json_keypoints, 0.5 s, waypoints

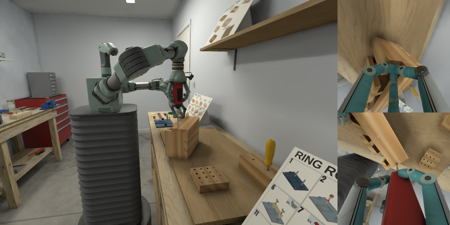R 412 -333 337, -2 0 -100, -12 -99 0, 31, tips 0 -16 143, 28 4 142, -21 16 145. L 506 -106 183, 42 -32 -85, 87 43 26, 0, tips 0 7 140, 6 -1 140, -4 -2 141. Base. Camera 221 -1138 462, 18 96 -22, 98 -18 -1
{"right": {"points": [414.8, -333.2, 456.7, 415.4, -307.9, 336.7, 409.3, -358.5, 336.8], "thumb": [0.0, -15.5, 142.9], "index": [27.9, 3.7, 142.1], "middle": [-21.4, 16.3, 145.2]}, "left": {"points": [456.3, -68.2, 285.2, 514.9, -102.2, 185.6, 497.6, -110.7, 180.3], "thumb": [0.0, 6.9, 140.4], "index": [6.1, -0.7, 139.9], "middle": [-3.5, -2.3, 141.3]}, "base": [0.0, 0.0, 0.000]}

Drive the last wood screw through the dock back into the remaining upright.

{"right": {"points": [414.4, -335.8, 466.6, 414.0, -316.7, 346.8, 409.6, -352.5, 346.5], "thumb": [0.0, 17.0, 117.1], "index": [-13.9, -8.6, 112.5], "middle": [23.2, -12.0, 101.3]}, "left": {"points": [456.5, -69.4, 285.1, 516.8, -102.4, 186.0, 496.1, -112.6, 179.7], "thumb": [0.0, 13.3, 143.3], "index": [11.1, -5.0, 144.1], "middle": [-7.9, -3.9, 144.6]}, "base": [0.0, 0.1, 0.000]}
